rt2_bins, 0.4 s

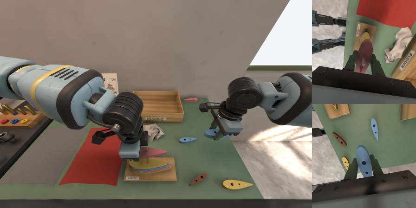R 394 -245 201, 0 0 -100, 100 0 0, 33. L 315 67 207, 0 -1 -100, 100 -1 0, 36. Base. Head 0 43. Camera 159 0 586, 73 0 -68, 0 -100 0

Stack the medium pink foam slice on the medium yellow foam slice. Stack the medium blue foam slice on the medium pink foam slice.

0 128 128 128 128 128 128 179 128 128 106 129 127 129 174 128 128 128 128 128
